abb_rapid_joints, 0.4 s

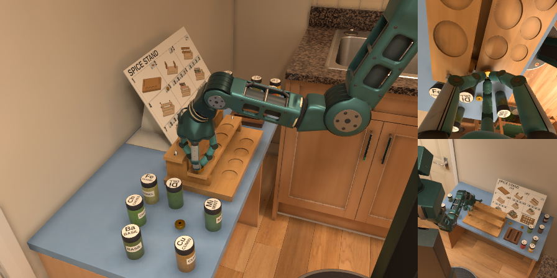R joints 10 12 90 -17 -66 -154, 502 -108 92, 0 -1 -100, -82 57 -1, 8, tips 0 -12 152, 11 6 152, -11 6 152. Torso joints 830. Base. Camera 446 626 680, 3 -82 -57, -100 -2 -3
MoveAbsJ [10.4,12.4,90.3,-17.0,-66.0,-154.3], vmax, fine, tool0;
g_MoveTo 8.1;
Set_thumb [0.0,-12.0,152.4];
Set_index [10.7,6.2,151.8];
Set_middle [-11.0,6.4,151.8];
Set_torso [829.5];
Set_base [0.0,0.0,0.0];

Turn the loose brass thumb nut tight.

MoveAbsJ [5.2,21.3,75.4,-39.3,-89.1,-102.4], vmax, fine, tool0;
g_MoveTo 5.7;
Set_thumb [0.0,-11.9,152.3];
Set_index [10.4,5.9,154.0];
Set_middle [-8.8,5.5,153.5];
Set_base [-0.1,0.0,0.0];
